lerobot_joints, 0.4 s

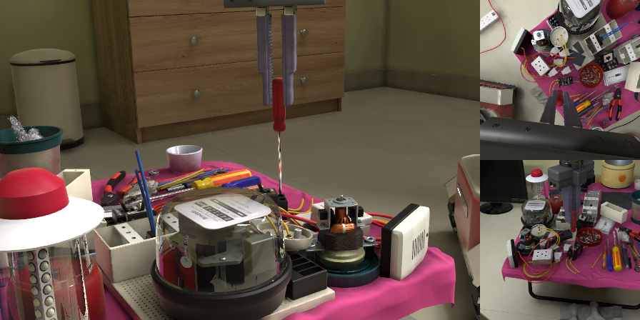R joints -34 91 46 0 44 -58, 599 393 175, -1 -1 -100, 100 4 -1, 15. Camera 461 1158 307, 24 -93 -27, -97 -24 -3
{"j1.pos": -34.2, "j2.pos": 90.8, "j3.pos": 45.8, "j4.pos": -0.3, "j5.pos": 43.9, "j6.pos": -57.7, "grip.pos": 12}

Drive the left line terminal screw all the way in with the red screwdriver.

{"j1.pos": -34.0, "j2.pos": 91.7, "j3.pos": 45.0, "j4.pos": -0.2, "j5.pos": 43.7, "j6.pos": -12.5, "grip.pos": 5}
